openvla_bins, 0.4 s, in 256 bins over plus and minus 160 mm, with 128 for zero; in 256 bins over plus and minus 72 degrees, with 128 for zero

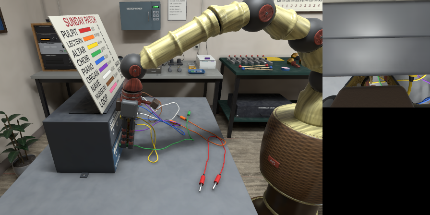R -122 125 750, -13 89 43, 1 -43 90, 12. Base. Camera 494, -1 -91 -42

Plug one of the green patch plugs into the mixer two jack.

131 129 128 128 128 128 1 128 128 128
